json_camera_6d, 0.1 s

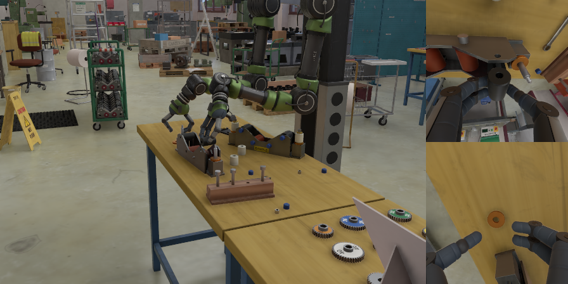R -161 -44 1930, -8 95 29, 98 4 17, 45, tips 0 -31 129, 12 30 130, -12 30 130. L -21 -11 1591, -35 93 -7, 45 11 -89, 25, tips 0 22 144, 12 -20 146, -12 -20 146. Base. Camera 595, 0 -95 -30
{"right": {"position": [-0.161, -0.044, 1.930], "rotation": [-0.151, -0.300, 0.942, 0.985, 0.035, 0.169], "gripper": 0.045, "thumb": [0.000, -0.031, 0.129], "index": [0.012, 0.030, 0.130], "middle": [-0.012, 0.030, 0.130]}, "left": {"position": [-0.021, -0.011, 1.591], "rotation": [0.823, 0.343, 0.453, 0.445, 0.106, -0.889], "gripper": 0.025, "thumb": [0.000, 0.022, 0.144], "index": [0.012, -0.020, 0.146], "middle": [-0.012, -0.020, 0.146]}, "base": [0.000, 0.000, 0.000]}

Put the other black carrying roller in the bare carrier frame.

{"right": {"position": [-0.164, -0.025, 1.937], "rotation": [-0.151, -0.300, 0.942, 0.985, 0.035, 0.169], "gripper": 0.045, "thumb": [0.000, -0.032, 0.129], "index": [0.012, 0.030, 0.130], "middle": [-0.012, 0.030, 0.130]}, "left": {"position": [-0.020, -0.007, 1.593], "rotation": [0.815, 0.366, 0.449, 0.441, 0.110, -0.891], "gripper": 0.010, "thumb": [0.000, 0.004, 0.137], "index": [0.012, -0.002, 0.140], "middle": [-0.012, -0.003, 0.140]}, "base": [0.000, 0.000, 0.000]}
